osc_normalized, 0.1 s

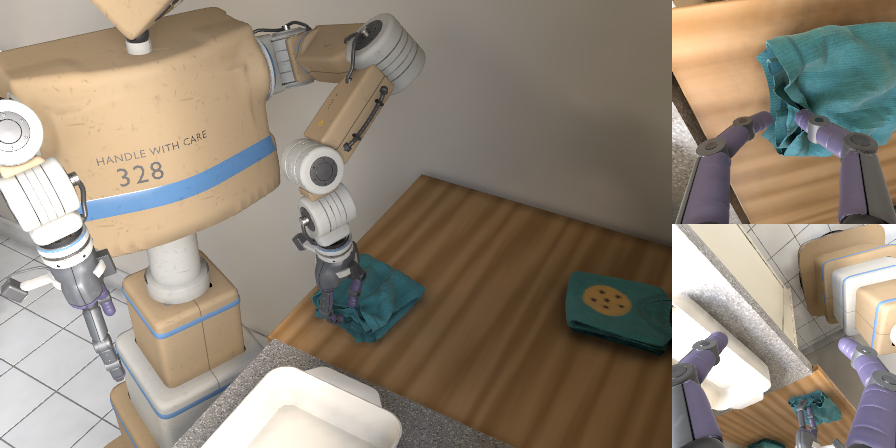R 330 -218 1085, 4 14 -99, -96 28 0, 106, tips 0 -62 146, 0 61 146. L 349 157 941, -5 19 -98, -27 94 20, 21, tips 0 19 146, 0 -19 147. Base. Camera 1015 -357 1720, -65 48 -58, 60 80 0

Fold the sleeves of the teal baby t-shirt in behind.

[0.000, 0.000, 0.000, 0.000, 0.000, 0.000, -0.69, 0.000, 0.000, 0.000, 0.000, 0.000, 0.000, 0.007, -0.015, 0.003, -0.058, -0.015, -0.001, 0.69, 0.000, 0.000, 0.000, 0.000, 0.000, 0.000, 0.000, 0.000, 0.000]
